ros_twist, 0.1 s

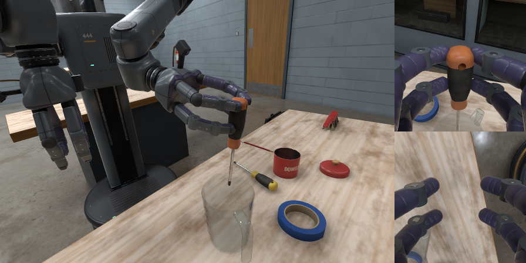R 662 -211 266, 0 0 -100, -100 7 0, 48, tips 22 -33 176, 22 33 176, -22 33 176, -22 -34 176. L 881 58 334, 90 33 -30, 35 -94 0, 19, tips 22 18 174, 22 -20 175, -22 -23 175, -22 22 175. Camera 1136 -190 454, -78 49 -40, 56 82 -8

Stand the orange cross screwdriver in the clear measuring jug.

right_twist: {linear: {x: 0.000, y: 0.000, z: 0.000}, angular: {x: 0.00, y: 0.00, z: 0.00}}
right_gripper: {position: 0.047}
right_thumb: {thumb_x: 0.000, thumb_y: 0.000, thumb_z: 0.000}
right_index: {index_x: 0.000, index_y: 0.000, index_z: 0.000}
right_middle: {middle_x: 0.000, middle_y: 0.000, middle_z: 0.000}
right_ring: {ring_x: 0.000, ring_y: 0.000, ring_z: 0.000}
left_twist: {linear: {x: -0.001, y: -0.005, z: -0.170}, angular: {x: 0.00, y: 0.00, z: 0.00}}
left_gripper: {position: 0.004}
left_thumb: {thumb_x: 0.000, thumb_y: 0.000, thumb_z: 0.000}
left_index: {index_x: 0.000, index_y: 0.000, index_z: 0.000}
left_middle: {middle_x: 0.000, middle_y: 0.000, middle_z: 0.000}
left_ring: {ring_x: 0.000, ring_y: 0.000, ring_z: 0.000}
